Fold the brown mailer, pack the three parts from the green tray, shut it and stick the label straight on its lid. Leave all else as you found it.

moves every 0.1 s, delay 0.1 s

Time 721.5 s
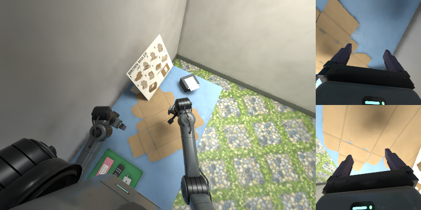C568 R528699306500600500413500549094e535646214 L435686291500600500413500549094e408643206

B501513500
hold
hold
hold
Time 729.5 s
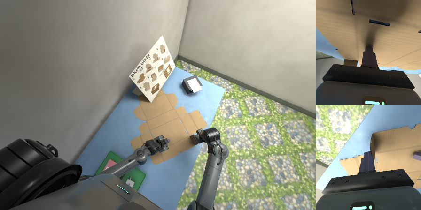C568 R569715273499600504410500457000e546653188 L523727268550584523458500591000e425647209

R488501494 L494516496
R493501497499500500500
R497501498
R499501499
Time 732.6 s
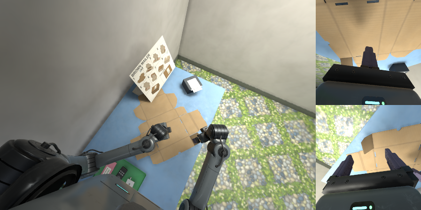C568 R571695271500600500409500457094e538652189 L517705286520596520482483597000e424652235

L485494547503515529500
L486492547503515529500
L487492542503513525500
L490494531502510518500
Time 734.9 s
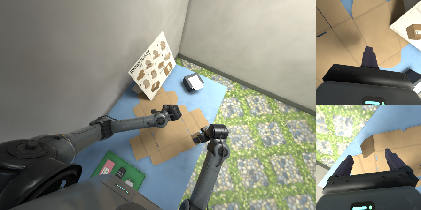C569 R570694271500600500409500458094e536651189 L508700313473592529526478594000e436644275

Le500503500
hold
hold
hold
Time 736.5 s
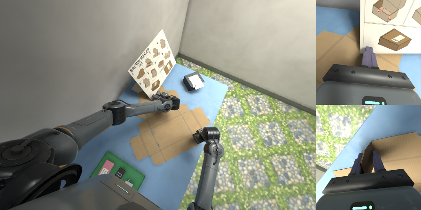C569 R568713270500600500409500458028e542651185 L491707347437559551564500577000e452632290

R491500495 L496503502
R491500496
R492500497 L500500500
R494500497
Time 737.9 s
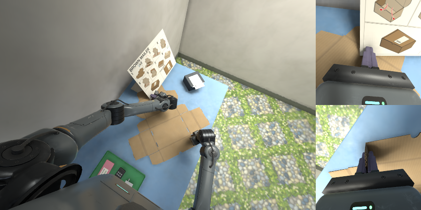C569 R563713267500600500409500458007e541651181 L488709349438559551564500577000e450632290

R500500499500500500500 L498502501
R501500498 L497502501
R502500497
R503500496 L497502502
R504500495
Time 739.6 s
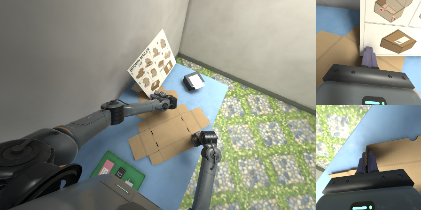C569 R564712266499600501409499458007e539651180 L488709349438560551564500577000e450632290

hold
L489502510
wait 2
R505503496 L491502508
R503503498 L493501506
R501503500 L495501504
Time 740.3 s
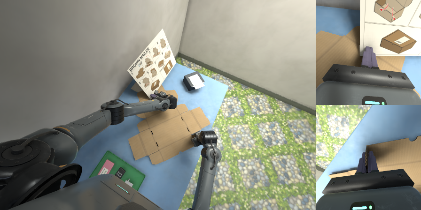C569 R564712266499600500409499458007e539651180 L488709349438560551564500577000e449632290

R499503502 L497501502
R498503503 L499500500
R498503504
R497503504 L498500500
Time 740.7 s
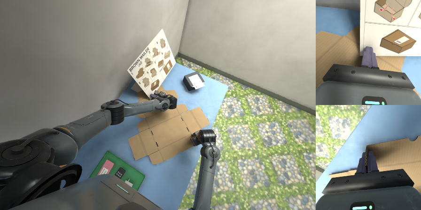C569 R564712266501600498409500458007e541651181 L488709349438559551564500577000e450632290

R497502504 L497500501
R497502505502499501500 L496500502
R496502506 L495500503
R496502507 L494500504
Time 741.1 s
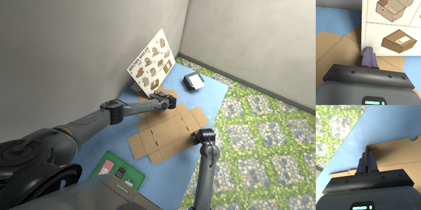C569 R563712268501600498410500457007e541651182 L487709350438559551564500577000e448632290

R495502508502499501500 L493500504
R495502508 L493500504
R495502508502499500500 L493500504
R495502508 L493500504
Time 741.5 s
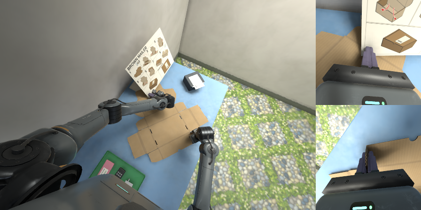C569 R562712270501600499410500456007e542651184 L484709351438559551564500577000e446632291

R495502507501499501500 L493500504
R495502507501498501500 L493500503
R495502507 L494500503
L496500502
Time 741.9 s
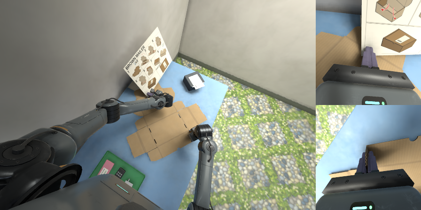C569 R560712273501600499411500455007e543651186 L482709353438559551564500577000e444632292

R497502503 L498501501
L497501502
L495502502
L494502503
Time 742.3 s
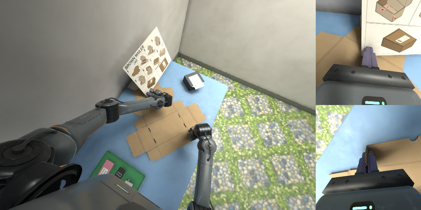C569 R560712274501600498411500455007e543651187 L481709353438559551564500577000e443632292

L493503504
L492503504
L490504505
L488505505
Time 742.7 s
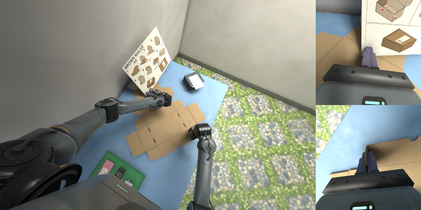C569 R559712274500600499411500455007e542651187 L480709354438559552564500577000e443632292

L488505505
L488505505
L488506505
hold
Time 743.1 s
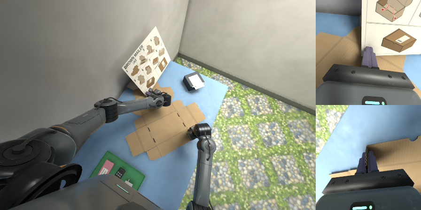C569 R559712275500600500411500454007e542651187 L479709354438559552564500577000e442632292

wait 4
R501503497 L487506506
R499503499500500500510 L485506506
R498503500 L484506507
R498503499 L485506506
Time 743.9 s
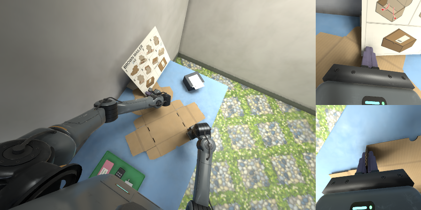C569 R558712276499600500411500454007e542651188 L478709355438559552564500577000e442631292

R499504498 L486506505
R497501501501500499497 L491506503
R496501502 L489506503
R496501502 L488506504
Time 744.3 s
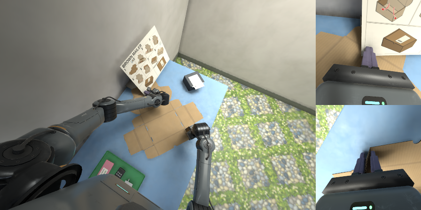C569 R558713276500600500411500455017e542651188 L476709356438559552564500577000e440631293

R497500502 L488506504
R498500502 L487506504
R499500503500500500500 L486506505
hold
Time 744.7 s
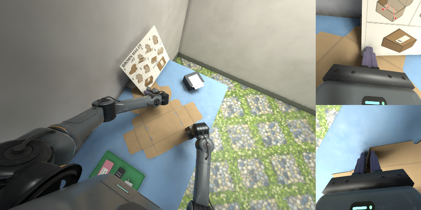C569 R557713276500600500411500454016e542651188 L476709357438559552564500577000e439631293

L486506505
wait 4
R497500503
R495501503
R493501504
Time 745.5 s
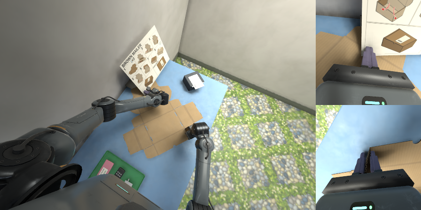C569 R557713276500600499411500455016e542651188 L476709357438559552564500577000e439631293

R492501503501500500492
R493500502500500500485 L485506505
L485506506
L484506506
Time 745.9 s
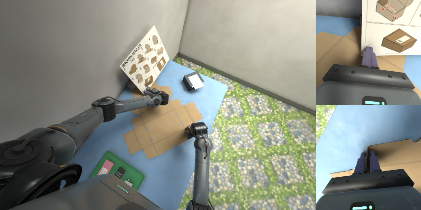C569 R555713276500600500411500455010e542651188 L476709357438559552564500577000e439631293

R499501502501500500500 L482506507
L481506508
L480506508
L478506509
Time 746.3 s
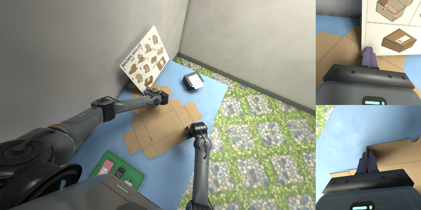C569 R554713276500600500411500455007e542651188 L476709357439559552565499576000e438631293

L477505510
L476505511
L475505511
hold
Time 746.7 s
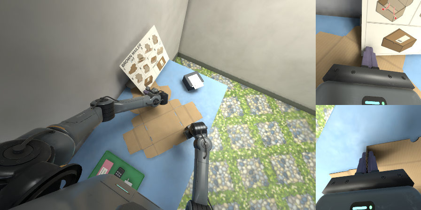C569 R555713277500600500411500455007e541650189 L476709358440560553565499576000e438631295

hold
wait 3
R499501503 L474505512
R500501504
R501501505 L473506512
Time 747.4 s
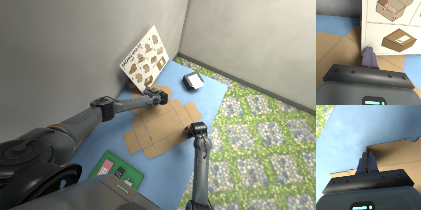C569 R555713277499600500411499455007e541650189 L476709358440560553566499576000e437631295

R502500506
R503500508 L472506512
R504500509 L472506513
R504500510
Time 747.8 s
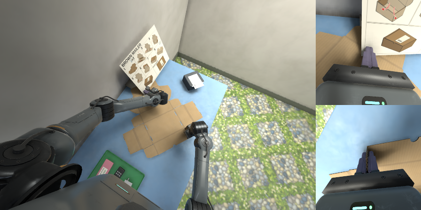C569 R555713277498600499411498455008e541650191 L476709358440560553566499575000e437631295

R503500510 L471506513
R503500510
hold
hold
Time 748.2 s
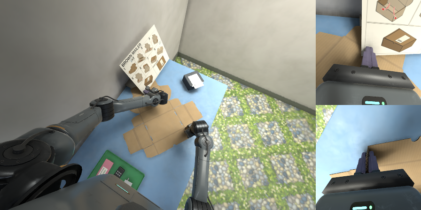C569 R556713278498600498411497455009e541650192 L476709358441560553566499575000e437631295

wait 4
R502500509
hold
hold
R502500509
R502500510
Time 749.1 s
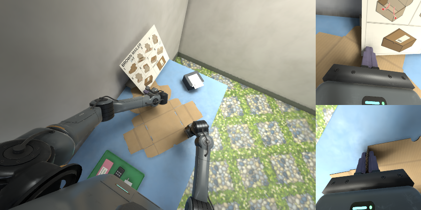C569 R556713278498600498411498455009e541650192 L476709358441560553566499575000e437631295

hold
R502500510
R502501510
R502501510
R502501511
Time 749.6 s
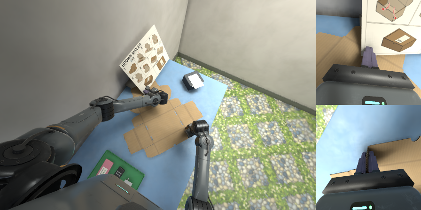C569 R556713278498600498411497455009e541650193 L476709358441560553566499575000e437631295

hold
R502501511
hold
R502501511
R502501511
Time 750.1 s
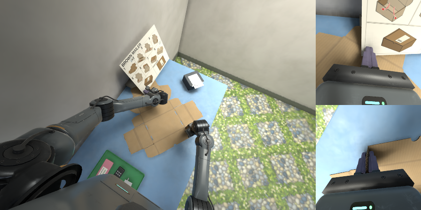C569 R557713279498600498411497455010e541650193 L476709358441560553566499575000e437631295

R502501511
R502501511
R502501511
hold
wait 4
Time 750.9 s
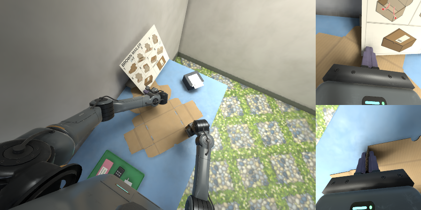C569 R557713279498600498411497455010e541650194 L476709358441560553566499575000e437631295

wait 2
R501501510
R502501511502500498500
R503501512
R504501513502500497500
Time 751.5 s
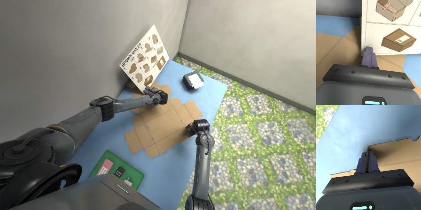C569 R558713279498600498411497454010e541650194 L476709358441560553566499575000e437631295

R506501514502499497500
R507501515
R508501517503499496500
R495500505501500500500 L496497506500500500500
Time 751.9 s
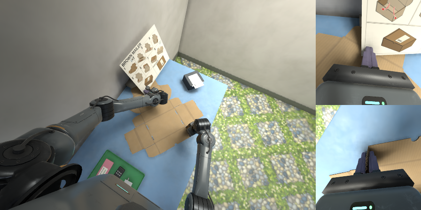C569 R558713280496600497412495453011e541649196 L477709358441560554566499575000e437630295

hold
hold
hold
L493501502
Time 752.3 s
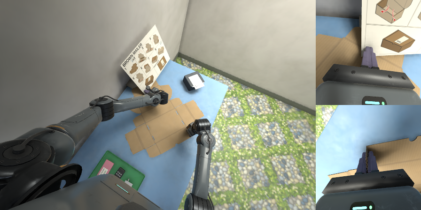C569 R558713279496600497412495453007e541650194 L477708358441561554567498575000e437631294

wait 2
L493501502
R498500504 L492502503
L490502504
R499501503 L488503506
R500501503 L486503507
R501501503 L483504509
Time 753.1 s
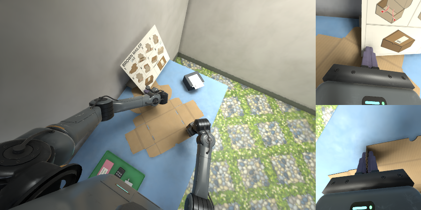C569 R558713280496600497412495453007e541650195 L476708358442561554567498575000e437631294

R502501502 L481504511
R503501502 L479505512
R504501501 L477506513
R505501501 L475506514
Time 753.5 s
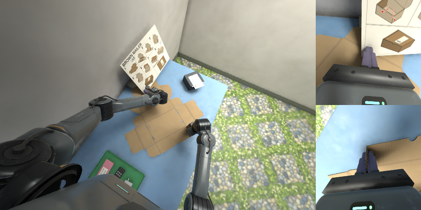C569 R558713280495600498412495452007e541649195 L476708358442561554567498574000e436631294

R506502501 L474506515
R507502501
hold
hold
